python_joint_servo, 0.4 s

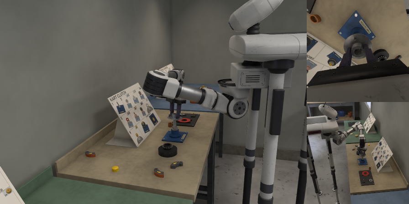R joints -24 109 82 130 73 90 -156, 512 -229 133, 8 8 -99, -76 65 0, 36. Torso joints 637. Base. Camera 411 1125 584, 15 -95 -26, -99 -15 -4
arm.servo_j([-0.422, 1.905, 1.424, 2.267, 1.271, 1.568, -2.722])
arm.gripper.move(0.036)
torso.move(0.637)
base.move(0.000, 0.000, 0.000)

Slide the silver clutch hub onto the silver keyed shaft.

arm.servo_j([-0.473, 1.847, 1.402, 2.270, 1.268, 1.541, -2.683])
arm.gripper.move(0.024)
